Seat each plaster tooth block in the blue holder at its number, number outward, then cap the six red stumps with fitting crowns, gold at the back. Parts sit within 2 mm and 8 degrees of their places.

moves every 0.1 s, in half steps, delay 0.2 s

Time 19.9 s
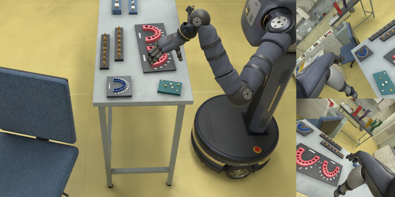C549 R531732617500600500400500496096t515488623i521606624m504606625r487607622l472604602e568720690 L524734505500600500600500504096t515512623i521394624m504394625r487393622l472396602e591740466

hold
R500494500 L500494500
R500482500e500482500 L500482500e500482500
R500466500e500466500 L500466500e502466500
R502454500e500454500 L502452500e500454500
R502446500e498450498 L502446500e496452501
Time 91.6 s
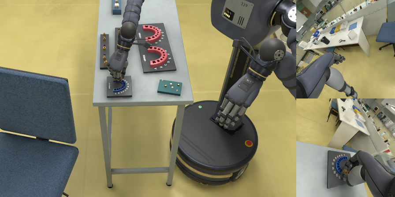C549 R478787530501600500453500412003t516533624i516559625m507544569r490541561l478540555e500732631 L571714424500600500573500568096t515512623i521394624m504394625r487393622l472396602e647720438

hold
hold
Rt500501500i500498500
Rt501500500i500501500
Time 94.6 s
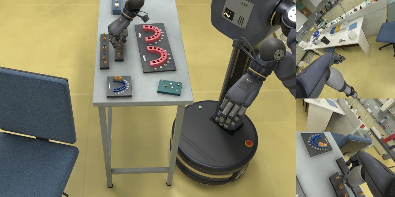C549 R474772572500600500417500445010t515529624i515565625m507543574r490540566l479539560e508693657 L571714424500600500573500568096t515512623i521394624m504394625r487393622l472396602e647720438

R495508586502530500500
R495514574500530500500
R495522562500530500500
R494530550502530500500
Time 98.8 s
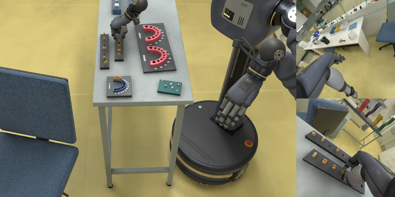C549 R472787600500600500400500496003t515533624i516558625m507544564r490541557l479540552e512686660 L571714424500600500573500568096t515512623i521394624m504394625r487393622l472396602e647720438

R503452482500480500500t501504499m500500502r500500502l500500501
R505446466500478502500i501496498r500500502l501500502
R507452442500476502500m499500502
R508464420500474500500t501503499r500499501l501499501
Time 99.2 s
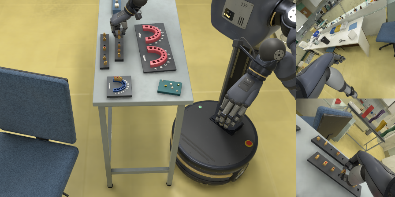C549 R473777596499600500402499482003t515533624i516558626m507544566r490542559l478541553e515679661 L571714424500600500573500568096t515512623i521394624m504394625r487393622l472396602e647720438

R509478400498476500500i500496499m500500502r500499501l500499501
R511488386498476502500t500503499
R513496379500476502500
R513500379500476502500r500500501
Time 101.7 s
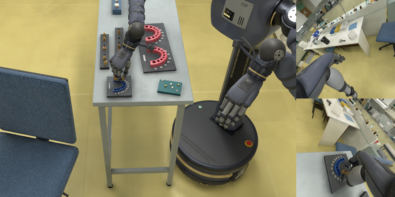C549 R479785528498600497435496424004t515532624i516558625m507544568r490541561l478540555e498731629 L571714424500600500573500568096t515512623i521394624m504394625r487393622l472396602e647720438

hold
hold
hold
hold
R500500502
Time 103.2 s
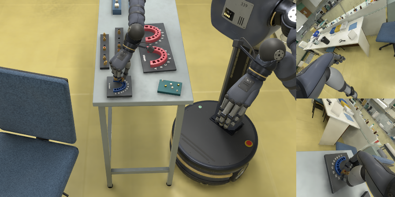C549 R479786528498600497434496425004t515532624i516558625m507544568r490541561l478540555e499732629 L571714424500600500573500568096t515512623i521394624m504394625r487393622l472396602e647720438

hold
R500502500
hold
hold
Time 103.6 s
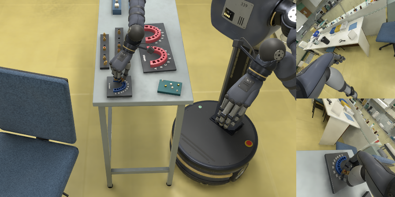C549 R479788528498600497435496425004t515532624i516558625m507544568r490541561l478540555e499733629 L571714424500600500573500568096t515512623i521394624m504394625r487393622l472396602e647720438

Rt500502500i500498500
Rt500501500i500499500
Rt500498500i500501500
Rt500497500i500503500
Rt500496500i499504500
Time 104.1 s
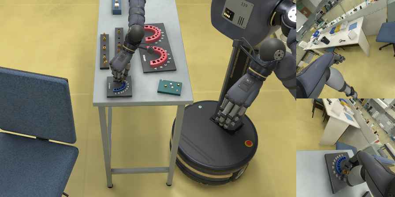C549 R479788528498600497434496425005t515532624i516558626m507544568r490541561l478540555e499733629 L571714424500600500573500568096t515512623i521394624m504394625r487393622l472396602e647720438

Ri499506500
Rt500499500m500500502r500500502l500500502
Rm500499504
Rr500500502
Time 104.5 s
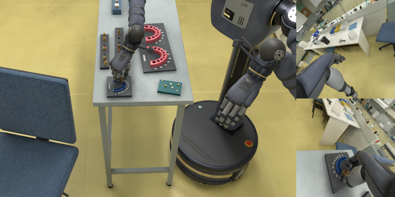C549 R479788528498600497434496425010t515528624i515562626m507544569r490541561l478540555e499733629 L571714424500600500573500568096t515512623i521394624m504394625r487393622l472396602e647720438

Rm499499503r500500502l500500502
Rr500500502
Rm500500502
Rr500499501l501500501
Rr500499501
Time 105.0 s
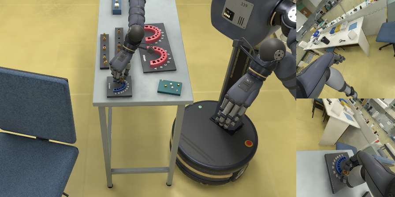C549 R479788528498600497434496425011t515528624i515565626m506543574r490541565l478540558e499733629 L571714424500600500573500568096t515512623i521394624m504394625r487393622l472396602e647720438

hold
R500492500
R500480500
R499464504502490498500
R499452508503472496500
R493446521507456495500
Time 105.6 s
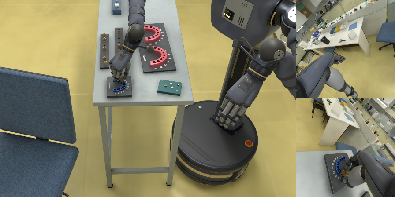C549 R479786528498600497434496425011t515528624i515565626m507543574r490540566l479540559e499732629 L571714424500600500573500568096t515512623i521394624m504394625r487393622l472396602e647720438

R485450542511446494500
R478460565515440492500
R471474585521438493500
R469486598523440495500
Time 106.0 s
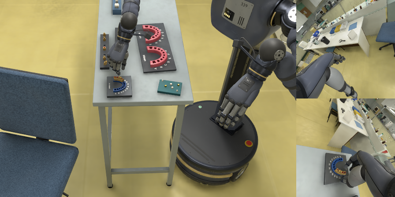C549 R478775533501600503459503409011t515528624i515565626m507543574r490540566l479540559e496722634 L571714424500600500573500568096t515512623i521394624m504394625r487393622l472396602e647720438

R467496606523440497500
R467500610520440499500
R469500611518438501500
R468500613512438502500
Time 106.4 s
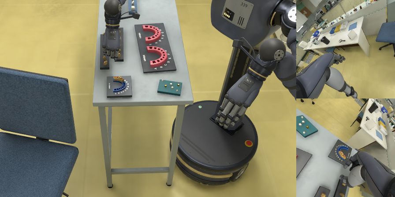C549 R471772554499598519502519402011t515528624i515565626m507543574r490540566l479540559e498712642 L571714424500600500573500568096t515512623i521394624m504394625r487393622l472396602e647720438

R468500613506440501500
R469500609500440498500
R470500603495440493500
R471504595489440490500
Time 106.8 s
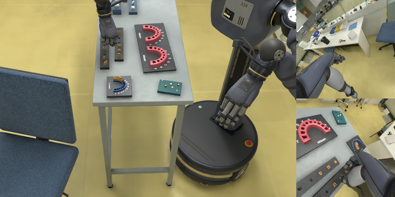C549 R464772578487596524544527415011t515528624i515565626m507543574r490540566l479540559e501706649 L571714424500600500573500568096t515512623i521394624m504394625r487393622l472396602e647720438

R475508585488440486500
R477514573489438482500
R478522561491438480500
R482532548495440481500
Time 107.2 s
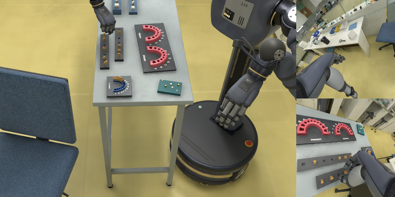C549 R458772599486598510579518441011t515528624i515565626m507543574r490540566l479540559e503704651 L571714424500600500573500568096t515512623i521394624m504394625r487393622l472396602e647720438

R487538532497440483500e474538447
R491536517500444488500
R495532505501454494500
R500524500502468498500
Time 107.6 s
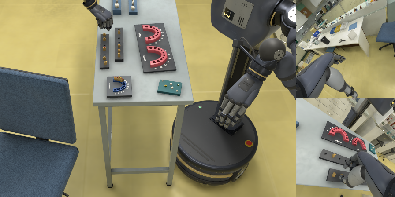C549 R454778609498600500598502481011t515528624i515565626m507543574r490540566l479540559e498712642 L571714425500600500573500568096t515512623i521394624m504394625r487393622l472396602e647720438

hold
hold
R500500500
hold
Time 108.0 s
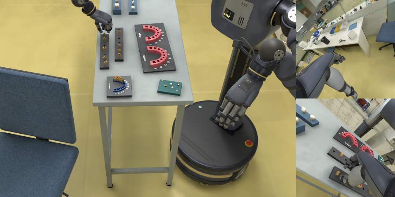C549 R454783610501600500600499505011t515528624i515565626m507543574r490540566l479540559e496715637 L571714424500600500573500568096t515512623i521394624m504394625r487393622l472396602e647720438

R500506502500498500500
R497514506500496500500
R495518509500496500500
R495520509
R497520506
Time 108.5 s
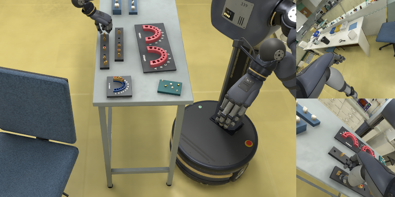C549 R454785611500600500600500506011t515528624i515565626m507543574r490540566l479540559e496716636 L571714424500600500573500568096t515512623i521394624m504394625r487393622l472396602e647720438

R500516502
R500512502
R500510500
hold
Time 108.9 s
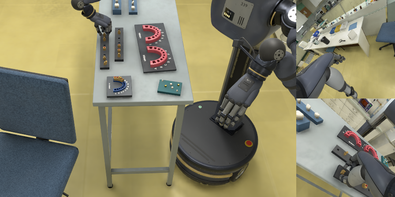C549 R453789612501600500600499507011t515528624i515565626m507543574r490540566l479540559e495718635 L571714424500600500573500568096t515512623i521394624m504394625r487393622l472396602e647720438

R500502500
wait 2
Rt500505500i501494500
hold
Rt500505500
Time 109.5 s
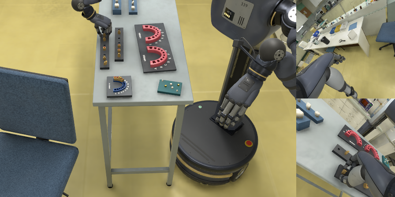C549 R453790612500600500600500507011t515528624i515565626m507543574r490540566l479540559e495718634 L571714424500600500573500568096t515512623i521394624m504394625r487393622l472396602e647720438

Rt501506499i501492498m500500499
Rt501515495i502484494m500500497r500500497l500500498
Rt501511496i502488496
R500498500t501510497i502491497m500500497r500500497l501500497
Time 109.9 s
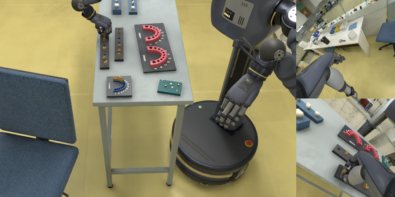C549 R453790612500600500600500507003t515533624i516560626m507543574r490540566l479540559e495718634 L571714424500600500573500568096t515512623i521394624m504394625r487393622l472396602e647720438

R500496500m500500497r500500497
R498490500t501511497i501489497m500500497l501501498
R500482500i501490497m500500497r500500497l500500498
R500482500t501509498i501490497m500500497l500500498
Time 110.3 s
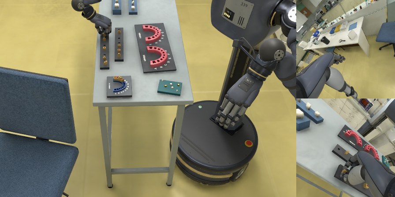C549 R453790612500600500600500507002t515534624i516558625m507543570r490540562l479540556e495718635 L571714424500600500573500568096t515512623i521394624m504394625r487393622l472396602e647720438

Rt501507498i501492497m500500497r500501497l500500498
Rt501505499i501494498m500500497l500501498
Rt501504499i501496499m500501498l500501499
Rt500503499i500497499m500500501r499501501l500500501
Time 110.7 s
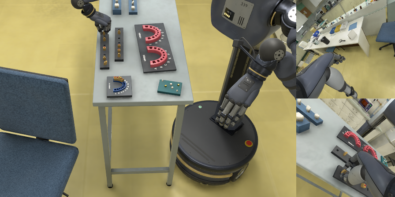C549 R453787612500600500600500507002t515534624i516558625m507544567r490540559l479540554e496717635 L571714424500600500573500568096t515512623i521394624m504394625r487393622l472396602e647720438

R502492500500508500500m500500503r500501502l500499502
R502478498500526502500r500500503
R503464494500542502500l501500502
R506456487501552504500m499500501
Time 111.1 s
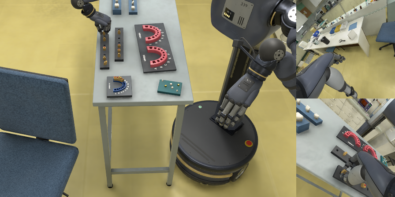C549 R453786612500600500600500505003t515533624i516559625m507544567r490541559l478540554e496717636 L571714424500600500573500568096t515512623i521394624m504394625r487393622l472396602e647720438

R511454471501558506500
R518456452501558508500
R522464435503558509500
R527474417505558507500
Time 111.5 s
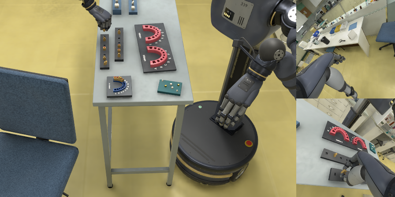C549 R454778609497600501595503469003t515533624i516559625m506544568r490541561l479540555e499712643 L571714425500600500573500568096t515512623i521394624m504394625r487393622l472396602e647720438

R531486406505558507500
R534494400503558507500
R534498396503558505500
R534500396502558502500
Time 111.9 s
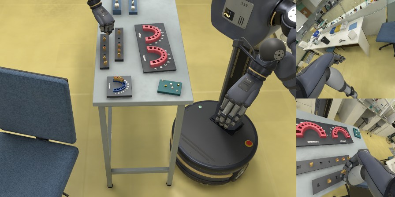C549 R459772592493599508573511432003t515533624i516559625m506544568r490541561l479540556e502706649 L571714424500600500573500568096t515512623i521394624m504394625r487393622l472396602e647720438

R535500394500558502500e492506489
R535500394498558502500
R532500398496558501500
R531500402494558501500
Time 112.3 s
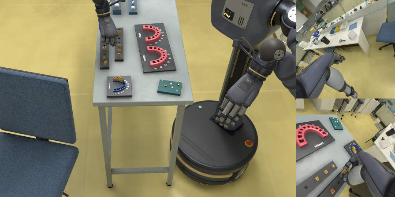C549 R467772570496599513537514408003t515533624i516559625m506544568r490541561l479540556e501707648 L571714424500600500573500568096t515512623i521394624m504394625r487393622l472396602e647720438

R530500410492558501500
R529500415490558502500
R526502423489558504500
R523504431489558504500
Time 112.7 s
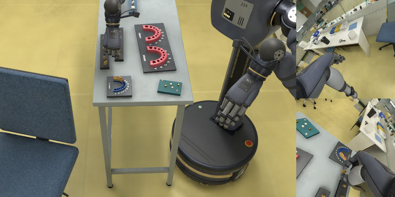C549 R474772547501600510490510401003t515533624i516559625m506544568r490541561l479540556e497713641 L571714424500600500573500568096t515512623i521394624m504394625r487393622l472396602e647720438

R522510439489558504500
R518516446491558505500
R515522458493558505500
R511528471495560505500
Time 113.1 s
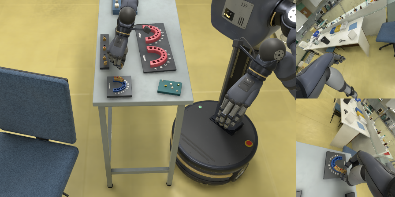C549 R479773534501600503454503411003t515533624i516559625m506544568r490541561l479540556e496720635 L571714424500600500573500568096t515512623i521394624m504394625r487393622l472396602e647720438

R506532485495550503500
R503530494498530502500
R500522500500514502500
hold
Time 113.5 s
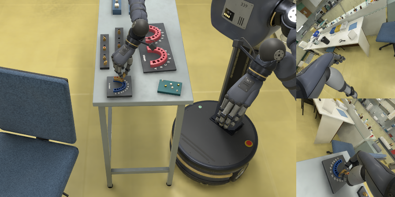C549 R481779527499600498422498437003t515533624i516559625m506544568r490541561l479540556e496731625 L571714424500600500573500568096t515512623i521394624m504394625r487393622l472396602e647720438

R500502500502500500500
R500500500
hold
R500504502
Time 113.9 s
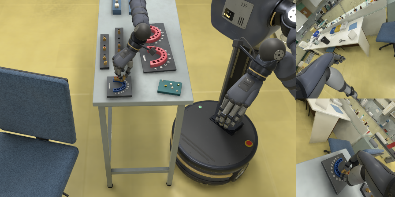C549 R481781527498600498418497442003t515533624i516559625m506544568r490541561l479540556e497733623 L571714424500600500573500568096t515512623i521394624m504394625r487393622l472396602e647720438

R498510502498502498500
R498514502498504498500
R498514502
R498512500
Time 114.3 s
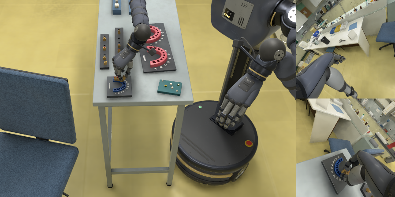C549 R481782527498600498418498442003t515533624i516559625m506544568r490541561l479540556e497734623 L571714424500600500573500568096t515512623i521394624m504394625r487393622l472396602e647720438

R500510500
hold
R500502502
hold
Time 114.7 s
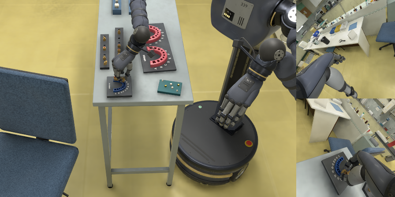C549 R481785527499600498417498444003t515533624i516559625m506544568r490541561l479540556e498735623 L571714424500600500573500568096t515512623i521394624m504394625r487393622l472396602e647720438

R500500500
hold
R502502500
hold
R500504500
